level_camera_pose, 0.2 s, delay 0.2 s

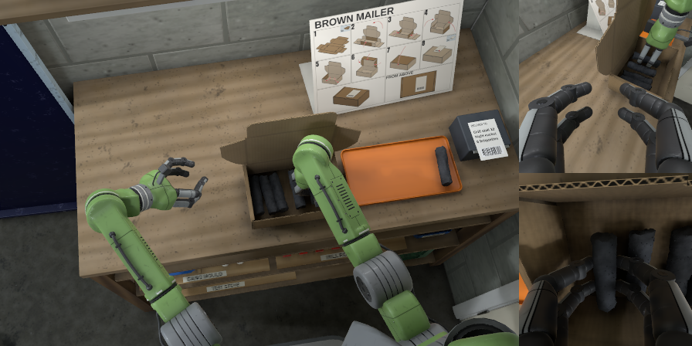R 138 1350 503, 9 99 9, -98 10 -15, 21, tips 18 -19 146, 18 18 146, -18 19 146, -18 -19 146. L -166 1197 466, 63 58 52, 63 0 -77, 35, tips 18 25 147, 18 -25 147, -18 -25 147, -18 26 146. Base. Camera 2204, -1 93 37, 100 1 0
R534838376509599509402510485021t500500500i500500500m500500500r500500500 L458799366563558552563500423035t500500500i500500500m500500500r500500500 B500500500

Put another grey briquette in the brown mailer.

R529840375499600509401500484006t500514494i500482493m500481492r500519493 L458799366563558552563500423034m500499500r500501500
